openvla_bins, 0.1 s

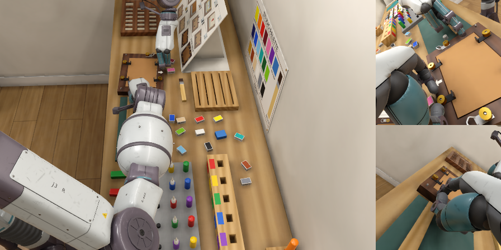R -174 -70 1328, -9 45 89, -17 -89 43, 0, tips 44 96 117, 40 136 149, 7 50 80. L -94 -238 1454, -3 66 75, -4 -75 66, 9, tips 23 -37 133, 26 -79 135, 9 -54 93. Base. Camera 988, 4 -64 -76

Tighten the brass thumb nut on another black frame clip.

128 128 128 128 128 128 0 128 128 128 128 128 128 128 128 128 126 126 129 128 128 128 18 128 128 128 128 128 128 128 128 128 128 128 128
